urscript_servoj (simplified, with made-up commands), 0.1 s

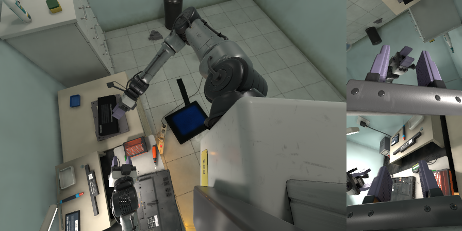R joints 37 72 -78 108 23 12 -102, 454 -287 354, 59 73 -35, 40 -64 -66, 46. L joints 23 23 -65 115 19 -46 -27, 391 -71 342, 43 -74 -52, 82 8 56, 46. Torso joints 267. Base. Camera 164 -56 972, 3 -36 -93, -100 -7 0
right: servoj([0.6464, 1.2492, -1.3612, 1.8879, 0.4028, 0.2118, -1.7783])
right: rq_move(129)
left: servoj([0.4085, 0.4031, -1.1264, 2.0155, 0.3329, -0.7959, -0.4698])
left: rq_move(129)
set_torso([0.267])
set_base([0.000, 0.000, 0.0000])

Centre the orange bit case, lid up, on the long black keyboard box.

right: servoj([0.8718, 1.2274, -1.5908, 1.8883, 0.2967, 0.1907, -1.5952])
left: servoj([0.4542, 0.3548, -1.2008, 2.0288, 0.1240, -0.9519, -0.5675])
set_base([0.000, 0.000, -0.0001])
